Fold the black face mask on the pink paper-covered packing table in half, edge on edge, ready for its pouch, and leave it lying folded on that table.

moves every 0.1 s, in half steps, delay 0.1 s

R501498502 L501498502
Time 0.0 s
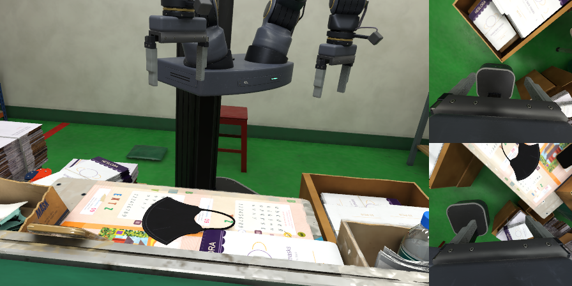C523 R483538423500600500423500436110e469426479 L582550466500600500423500436110e587439525

R501504493500512500500
R500512479500530500500
R500520466500548500500 L499500503
R502528456500562500500
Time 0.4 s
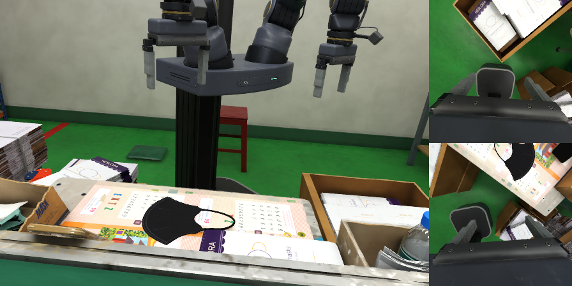C523 R483540419500600501412500452110e470428474 L582550466500600500423500436110e587439525

R502534449498572501500
R501534447498574501500
R499534448500572500500
R499536448499572498500
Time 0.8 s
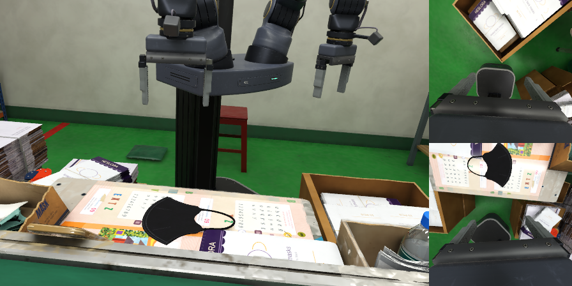C523 R483548407500600501400500504110e475434462 L582550466500600500423500436110e587439525

R502536449497572499500
R502538449498574501500
R501538452498574501500
R500540453498574501500
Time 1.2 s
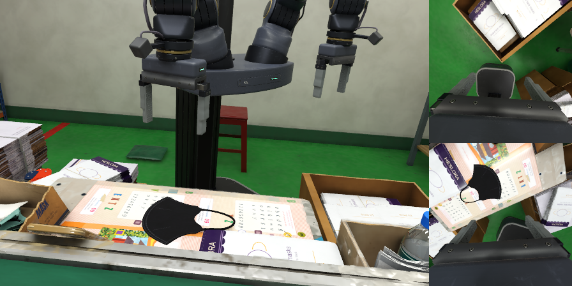C523 R483557396500600500417500555110e482443452 L582550466500600500423500436110e587439525

R500540453500572500500
R502542453500574500500
R502544456498574501500
R501546459498574501500
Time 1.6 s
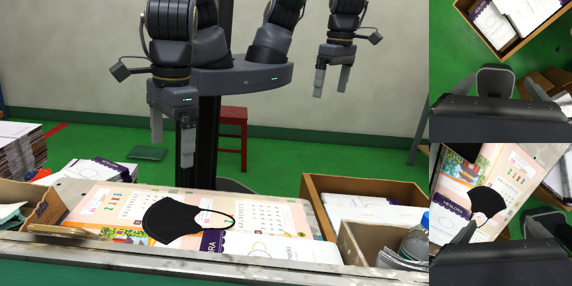C523 R484566385500600501457499590110e488454443 L582550466500600500423500436110e587439525

R500540466497562499500
R500532475497550499500
R500518487498530501500
R500506496500514500500
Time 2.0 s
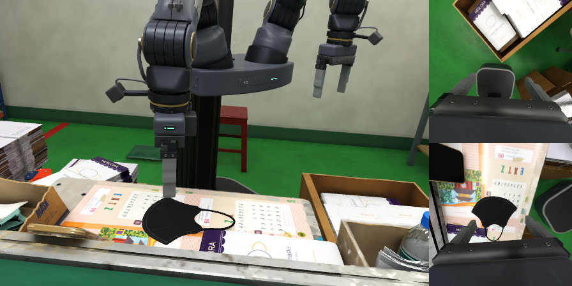C523 R484574379500600500493500600110e492462438 L582550466500600500423500436110e587439525

hold
hold
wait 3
R500496504
hold
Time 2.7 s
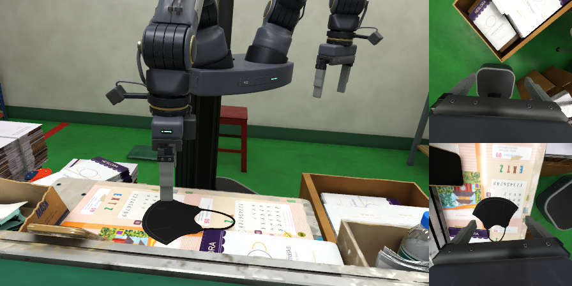C523 R484574379500600500494500600110e492462437 L582550466500600500423500436110e587439525

hold
hold
R501502502500500500496
R498518501
R496538497
